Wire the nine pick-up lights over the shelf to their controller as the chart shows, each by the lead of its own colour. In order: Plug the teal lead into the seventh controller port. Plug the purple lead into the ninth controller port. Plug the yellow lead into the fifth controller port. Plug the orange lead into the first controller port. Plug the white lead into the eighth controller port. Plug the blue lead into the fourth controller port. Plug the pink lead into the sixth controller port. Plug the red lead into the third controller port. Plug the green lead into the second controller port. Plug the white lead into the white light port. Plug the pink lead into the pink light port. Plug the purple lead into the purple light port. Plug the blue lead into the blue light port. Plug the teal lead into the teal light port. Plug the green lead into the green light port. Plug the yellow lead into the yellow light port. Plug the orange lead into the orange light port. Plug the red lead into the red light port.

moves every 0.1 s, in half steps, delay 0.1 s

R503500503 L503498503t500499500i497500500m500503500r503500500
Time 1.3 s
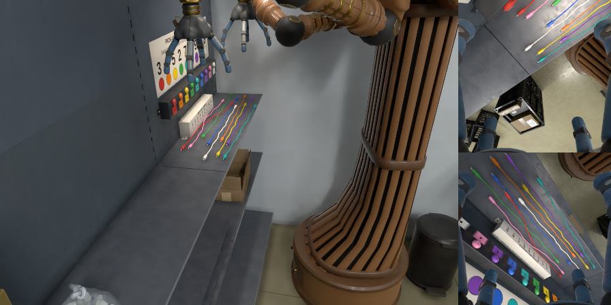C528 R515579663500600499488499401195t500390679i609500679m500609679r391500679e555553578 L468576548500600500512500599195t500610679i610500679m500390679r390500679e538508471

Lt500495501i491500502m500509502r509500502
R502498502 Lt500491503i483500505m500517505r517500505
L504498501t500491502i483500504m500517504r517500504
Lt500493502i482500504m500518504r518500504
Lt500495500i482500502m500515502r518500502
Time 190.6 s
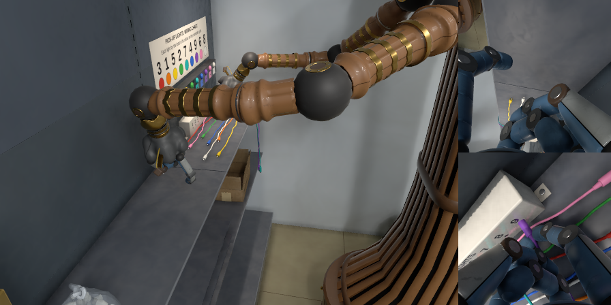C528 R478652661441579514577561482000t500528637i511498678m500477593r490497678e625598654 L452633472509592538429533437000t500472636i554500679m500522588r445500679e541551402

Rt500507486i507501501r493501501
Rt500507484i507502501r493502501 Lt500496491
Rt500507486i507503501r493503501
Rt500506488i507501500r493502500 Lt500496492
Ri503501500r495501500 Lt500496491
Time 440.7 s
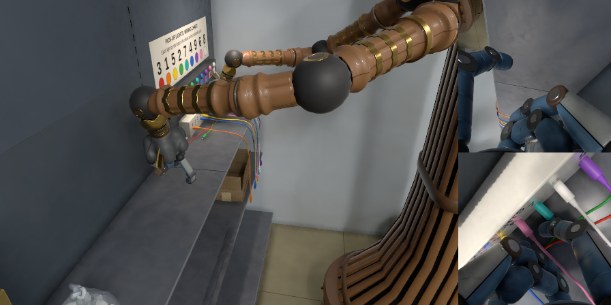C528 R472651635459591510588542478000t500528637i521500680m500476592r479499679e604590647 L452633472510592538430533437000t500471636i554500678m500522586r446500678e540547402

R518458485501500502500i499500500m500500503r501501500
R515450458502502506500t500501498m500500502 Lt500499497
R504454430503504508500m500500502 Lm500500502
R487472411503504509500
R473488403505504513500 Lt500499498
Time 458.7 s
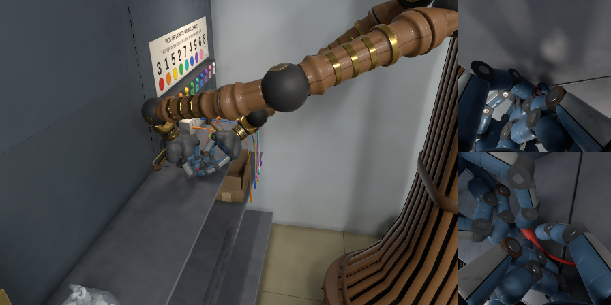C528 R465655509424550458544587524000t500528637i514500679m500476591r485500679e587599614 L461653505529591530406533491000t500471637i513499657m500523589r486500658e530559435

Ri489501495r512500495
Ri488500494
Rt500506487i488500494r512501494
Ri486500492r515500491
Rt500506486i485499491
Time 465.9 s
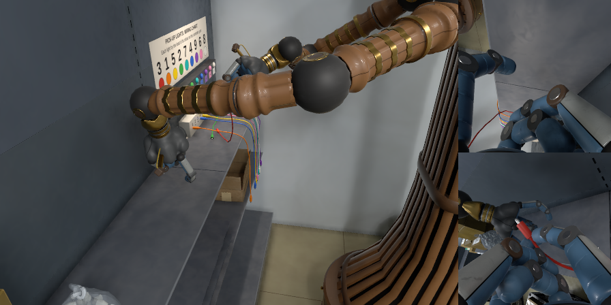C528 R487584506415538463537592509000t500528637i509499677m500476593r488500679e583588624 L453633472510592538430534438000t500470636i548500675m500523586r451500676e540547402

R529396492495508504500 Lt500496492m500500504r498500501
R529396492495506504500 Li501500501r498500501
R529396492493506505500 Lt500496491r498500501
R531398491496506506500 Li501500501r498500501
R530396493496506506500 Li502500501
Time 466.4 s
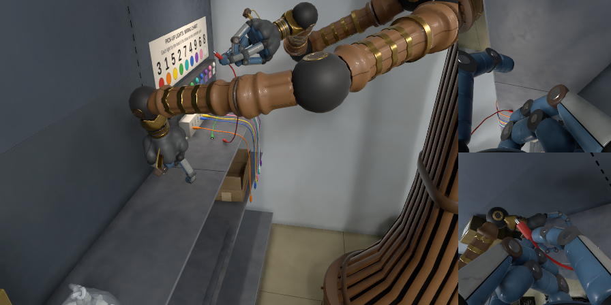C528 R494555503412533466534594502000t500527637i509499677m500476593r488500679e574578619 L453633471510592538430534437000t500471636i551500677m500523586r448500677e540547402

R530398493495506504500 Lt500496492r498500501
R528402494495506504500
R527408492495506504500e469454467 Lt500496491i502500501
R523424494495506504500
R518446498497504503500
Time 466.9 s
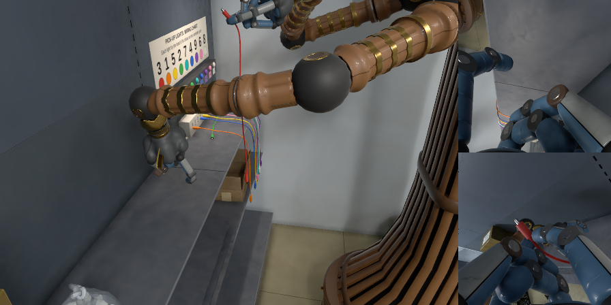C528 R501528500409528469531595496000t500528637i509499677m500476592r488500679e563563610 L453633471510592538430534437000t500471636i553500678m500523586r446500679e540547402

R510474503 Lt500496492
R505502509500502500500 L503498503
R505516513502504499500 Lt500496490
R506524515502504499500 Lt500496490
R506530517503504497500
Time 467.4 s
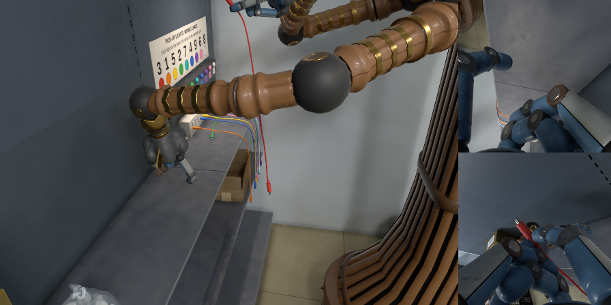C528 R503523501408527472530595495000t500528637i509499677m500476592r488500679e562559608 L453633472510592538430534437000t500471636i554500678m500523586r446500679e540547402

R508536521503504497500 Lt500496492
R507542525505504496500
R508548529504506494500 Lt500496490
R509554535504508494500 Lt500496490
R509560537505508492500
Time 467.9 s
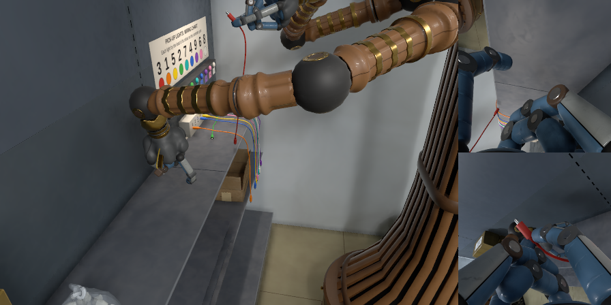C528 R504535507408531477533594496000t500527637i509499677m500476593r488500679e565565613 L453633471510592538430534437000t500471636i554500678m500523586r446500679e540547402

R509564543507508491500 Lt500496492
R511568547507508489500
R514574555506510487500e536546529 Lt500496490
R515578558506510487500 Lt500496490
R514576561505510485500
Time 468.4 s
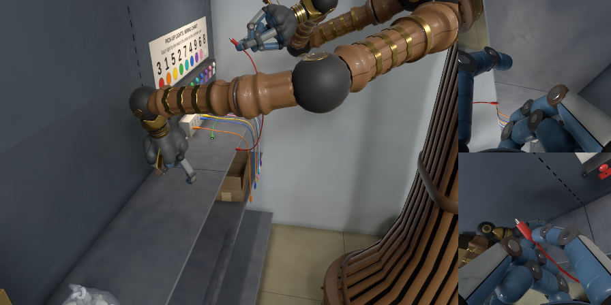C528 R506554520410541486541591499000t500527637i509499677m500476592r488500679e573575621 L453633471510592538430534437000t500471636i554500678m500523586r446500679e540547402

R513574565505510483500 Lt500496492
R517570568505510483500
R518568572505512483500 Lt500496490
R517564575504512482500 Lt500496490
R517562575501510480500
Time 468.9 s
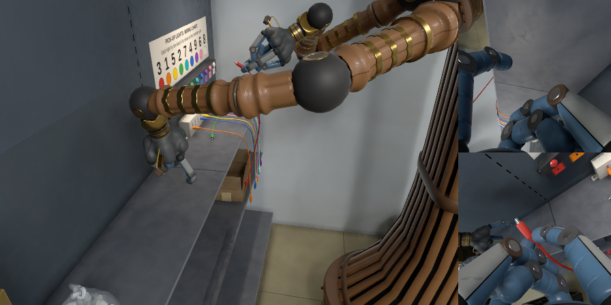C528 R510576538416553497554584497000t500528637i509499677m500476592r488500679e586586631 L453633471510592538430534437000t500471636i554500678m500523586r446500679e540547402

R516560579501510478500 Lt500496492
R515558582501512478500e552526532
R513556583501512478500e551524530 Lt500496490
R511556581501510478500e550520531 Lt500496490
R504556580499510479500
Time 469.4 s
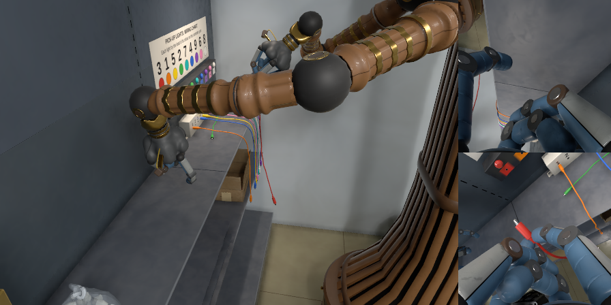C528 R515595563429570505569571491000t500528637i509499677m500476593r488500679e605595644 L453633471510592538430534437000t500471636i554500678m500523586r446500679e540547402

R498558577499510479500 Lt500496492
R493558575499508481500
R488558571500508483500 Lt500496490
R481558564498508484500 Lt500496490
R473558559497506486500
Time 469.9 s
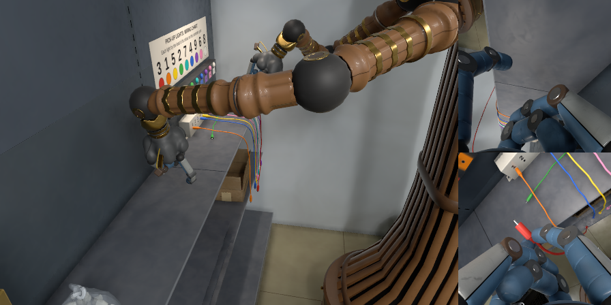C528 R513612583443582510580558484000t500527637i509499677m500476593r488500679e616597649 L453633471510592538430534437000t500471636i554500678m500523586r446500679e540547402

R467560555500504489500 Lt500496492
R460562549501504491500
R451560546499504492500e490502491 Lt500496490
R444556540498504494500 Lt500496490
R442554534499502496500
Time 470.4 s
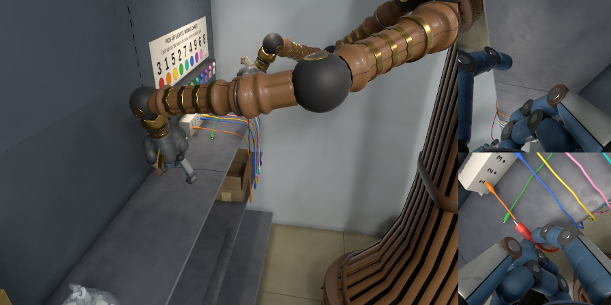C528 R503628596452587511585549480000t500528637i509499677m500476592r488500679e616598649 L453633472510592538430534437000t500471636i554500678m500523586r446500679e540547402

R442550528 Lt500496492
R444544523500502500500
R447540517 Lt500496490
R450534514 Lt500496490
R453528511
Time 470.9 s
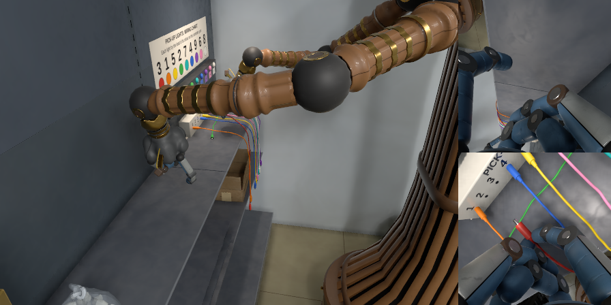C528 R486643604455589511586546478000t500528637i509499677m500476593r488500679e609596645 L453633472510592538430534437000t500471636i554500678m500523586r446500679e540547402

R458522509 Lt500496492
R465518509
R470514507 Lt500496490
R476510504 Lt500496490
R482506504
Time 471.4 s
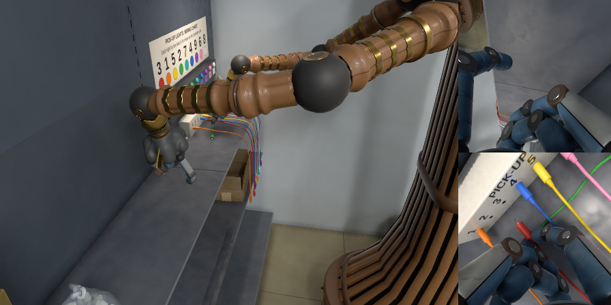C528 R474650607455589511586546478000t500527637i509499677m500476593r488500679e601593641 L453633471510592538430534437000t500471636i554500678m500523586r446500679e540547402

R489502504 Lt500496492
hold
R501498502 Lt500496490
Lt500496490
hold
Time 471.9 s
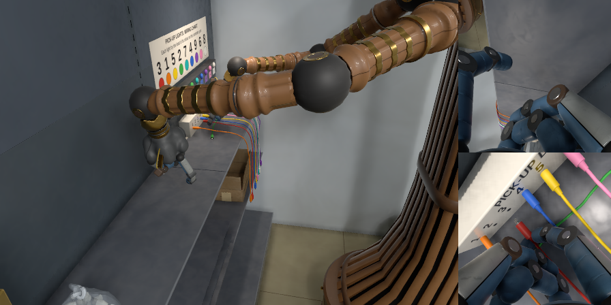C528 R471651607455588511586547478000t500527637i509499677m500476592r488500679e600593641 L453633471510592538430534437000t500471636i554500678m500523586r446500679e540547402

Lt500496492
hold
Lt500496490
Lt500496490
hold
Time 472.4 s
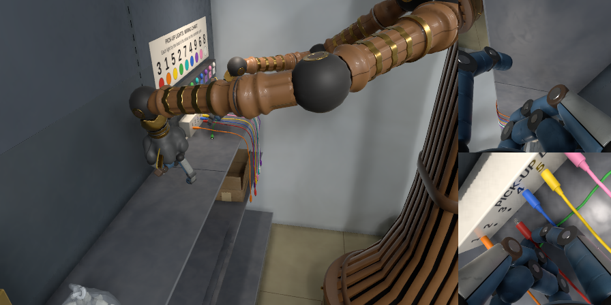C528 R471651607454588511586547478000t500528637i509499677m500476592r488500679e600593641 L453633471510592538430534437000t500471636i554500678m500523586r446500679e540547402

Lt500496492
hold
Lt500496490
Lt500496490
hold
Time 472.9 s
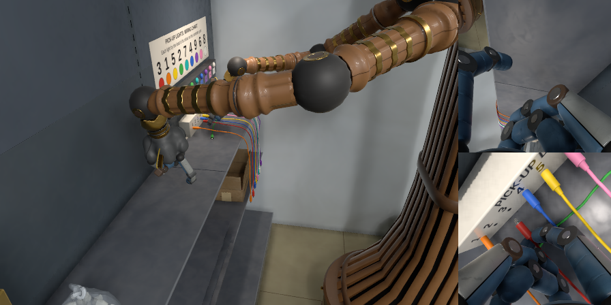C528 R471651607454588511586547478000t500528637i509499677m500476593r488500679e600593641 L453633471510592538430534437000t500471636i554500678m500523586r446500679e540547402

Lt500496492
hold
Lt500496490
Lt500496490
hold
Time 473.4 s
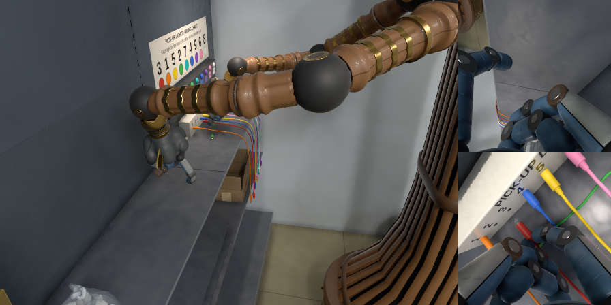C528 R471651607454588511586547478000t500527637i509499677m500476593r488500679e600593641 L453633471510592538430534437000t500471636i554500678m500523586r446500679e540547402

Lt500496492
hold
Lt500496490
Lt500496490
hold
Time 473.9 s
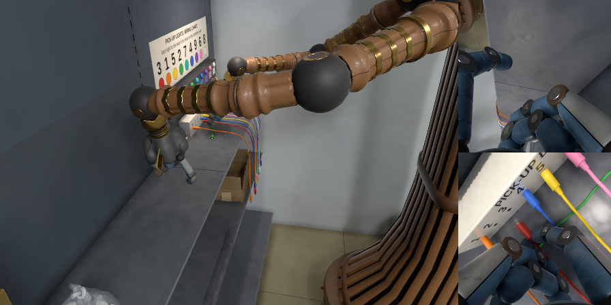C528 R471651607454588511586547478000t500528637i509499677m500476592r488500679e600593641 L453633471510592538430534437000t500471636i554500678m500523586r446500679e540547402

Lt500496492
hold
Lt500496490
Lt500496490
hold
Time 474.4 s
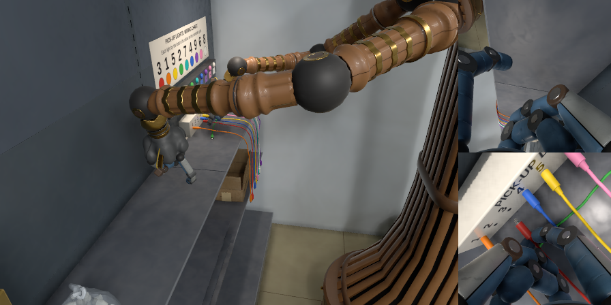C528 R471651607454588511586547478000t500528637i509499677m500476593r488500679e600593641 L453633471510592538430534437000t500471636i554500678m500523586r446500679e540547402

Lt500496492
hold
Lt500496490
Lt500496490
hold
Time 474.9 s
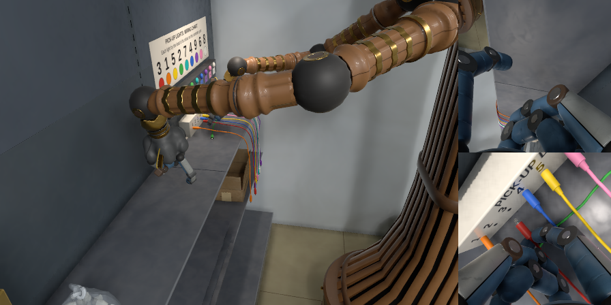C528 R471651607454588511586547478000t500527637i509499677m500476593r488500679e600593641 L453633471510592538430534437000t500471636i554500678m500523586r446500679e540547402

Lt500496492
hold
Lt500496490
Lt500496490
hold
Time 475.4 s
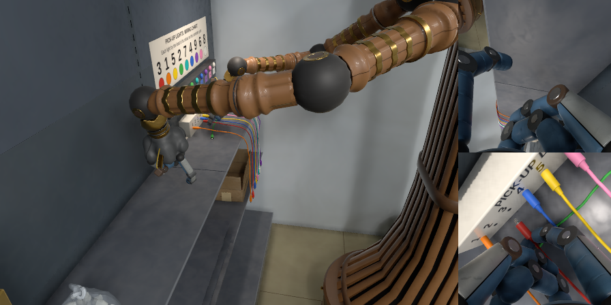C528 R471651607454588511586547478000t500527637i509499677m500476592r488500679e600593641 L453633471510592538430534437000t500471636i554500678m500523586r446500679e540547402

Lt500496492
hold
Lt500496490
Lt500496490
hold
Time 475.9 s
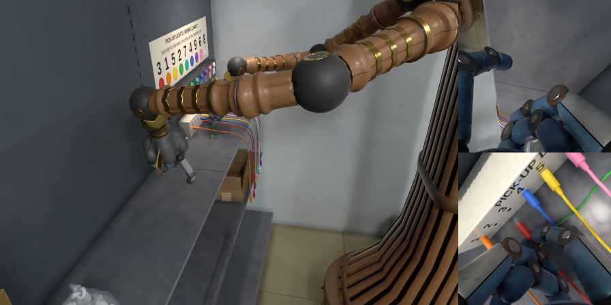C528 R471651607454588511586547478000t500528637i509499677m500476592r488500679e600593641 L453633471510592538430534437000t500471636i554500678m500523586r446500679e540547402

Lt500496492
hold
Lt500496490
Lt500496490
hold
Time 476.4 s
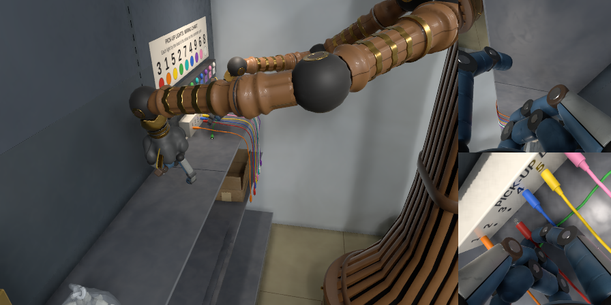C528 R471651607454588511586547478000t500527637i509499677m500476593r488500679e600593641 L453633471510592538430534437000t500471636i554500678m500523586r446500679e540547402

Lt500496492
hold
Lt500496490
Lt500496490
hold
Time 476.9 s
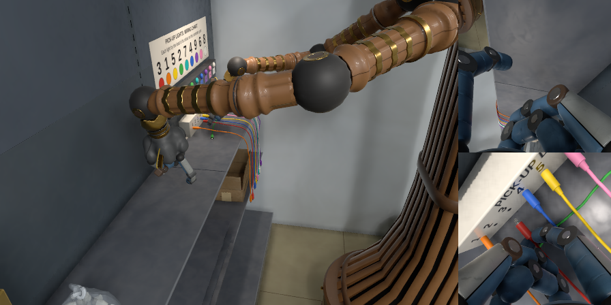C528 R471651607454588511586547478000t500527637i509499677m500476593r488500679e600593641 L453633471510592538430534437000t500471636i554500678m500523586r446500679e540547402

Lt500496492
hold
Lt500496490
Lt500496490
hold
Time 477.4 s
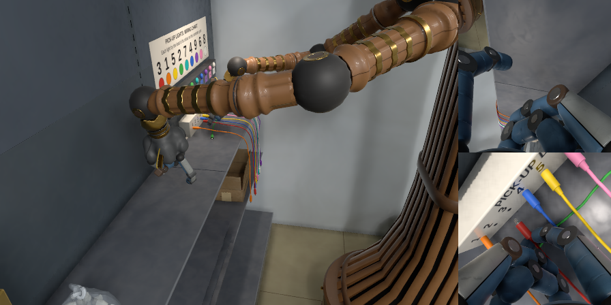C528 R471651607454588511586547478000t500528637i509499677m500476592r488500679e600593641 L453633471510592538430534437000t500470636i554500678m500523586r446500679e540547402

Lt500496492
hold
Lt500496490
Lt500496490
hold
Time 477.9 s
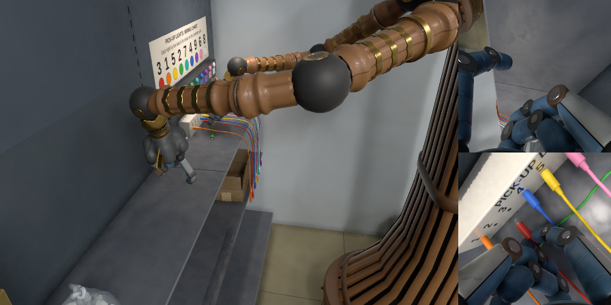C528 R471651607454588511586547478000t500528637i509499677m500476593r488500679e600593641 L453633471510592538430534437000t500471636i554500678m500523586r446500679e540547402

Lt500496492
hold
Lt500496490
Lt500496490
hold
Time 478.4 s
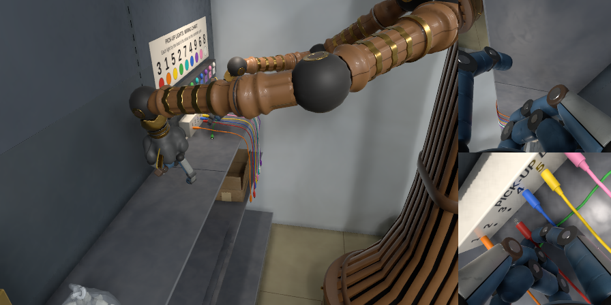C528 R471651607454588511586547478000t500527637i509499677m500476593r488500679e600593641 L453633471510592538430534437000t500470636i554500678m500523586r446500679e540547402

Lt500496492
hold
Lt500496490
Lt500496490
hold
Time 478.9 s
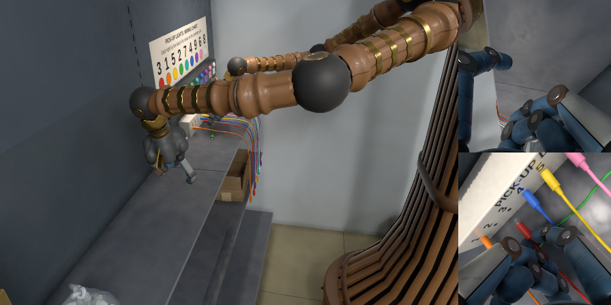C528 R471651607454588511586547478000t500527637i509499677m500476592r488500679e600593641 L453633471510592538430534437000t500470636i554500678m500523585r446500679e540547402

Lt500496492
hold
Lt500496490
Lt500496490
hold
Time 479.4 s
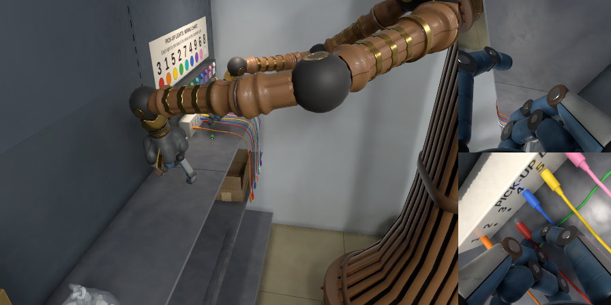C528 R471651607454588511586547478000t500528637i509499677m500476593r488500679e600593641 L453633471510592538430534437000t500470636i554500678m500523585r446500679e540547402

Lt500496492
hold
Lt500496490
Lt500496490
hold
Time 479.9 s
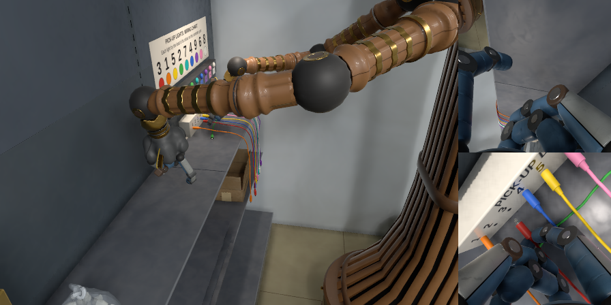C528 R471651607454588511586547478000t500527637i509499677m500476593r488500679e600593641 L453633471510592538430534437000t500471636i554500678m500523586r446500679e540547402

Lt500496492
hold
Lt500496490
Lt500496490
hold
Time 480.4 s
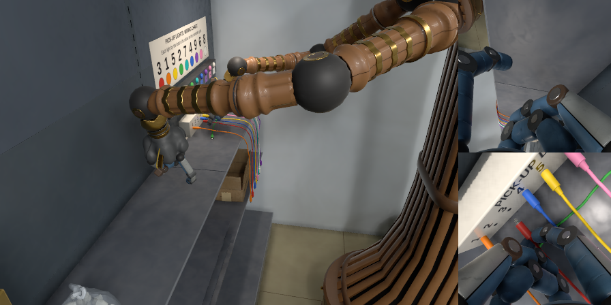C528 R471651607454588511586547478000t500527637i509499677m500476593r488500679e600593641 L453633471510592538430534437000t500470636i554500678m500523585r446500679e540547402

Lt500496492
R499500503501500497500
R493500505501498496500 Lt500496490
R491498505499498496500 Lt500496490
R491500505498500494500
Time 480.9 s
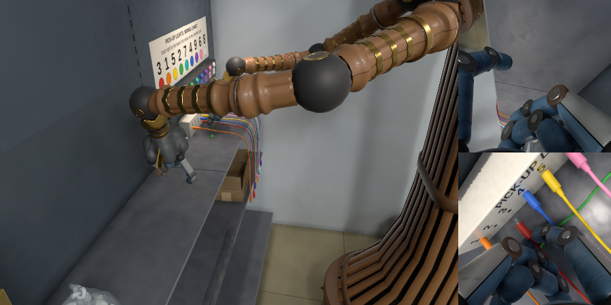C528 R470651608456589511587545479000t500528637i509499677m500476592r488500679e598591640 L453633471510592538430534437000t500471636i554500678m500523586r446500679e540547402

R493500505 Lt500496492
R496500506501500497500
R497498503 Lt500496490
R497498503 Lt500496490
R499500503
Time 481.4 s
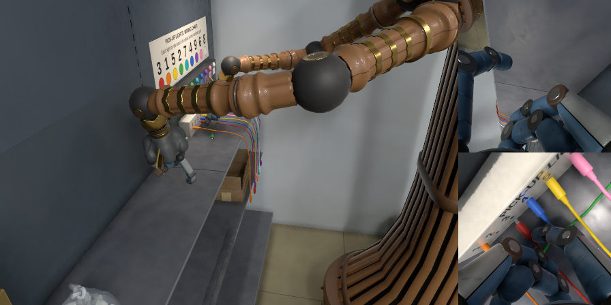C528 R468652609459591511588542479000t500527637i509499677m500476593r488500679e595589639 L453633471510592538430534437000t500470636i554500678m500523585r446500679e540547402

R498500501 Lt500496492
R496498501
R495496504 Lt500496490
R496496506 Lt500496490
R495496504
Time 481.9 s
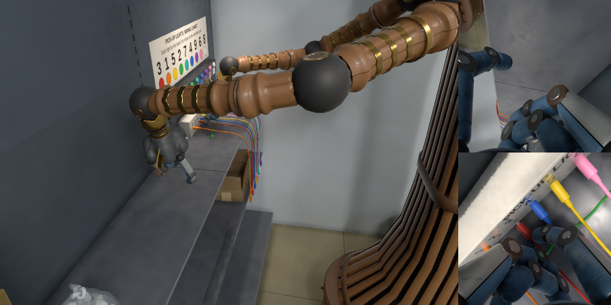C528 R466652609459591511588542479000t500527637i509500677m500476593r488501679e594588638 L453633471510592538430534437000t500470636i554500678m500523585r446500679e540547402

Lt500496492
hold
R499498503 Lt500496490
Lt500496490
Lm500500504
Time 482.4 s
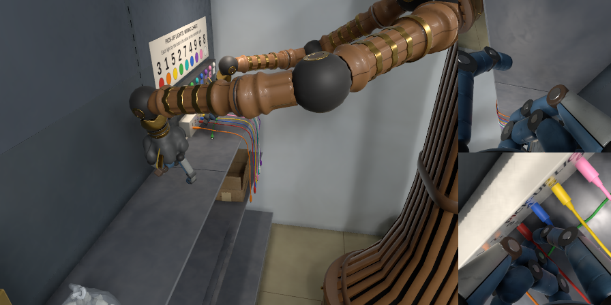C528 R465652609459591511588542479000t500527637i509501677m500476593r488502679e593588638 L453633471510592538430534437000t500470636i554500678m500523585r446500679e540547402

Lt500496492
Lm500500504
Lt500496490
Lt500496490
hold
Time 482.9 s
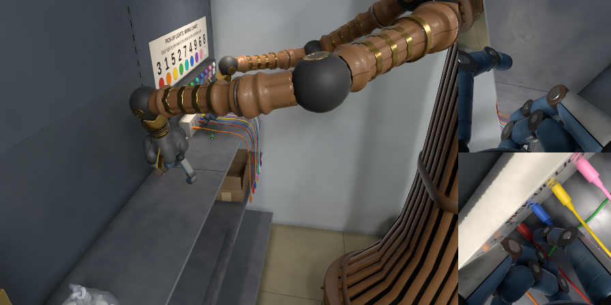C528 R465652609459591511588542479000t500527637i509501677m500476593r488502679e593588638 L453633471510592538430534437000t500470636i554500678m500523585r446500679e540547402

Lt500496492
hold
Lt500496490
Lt500496490
hold
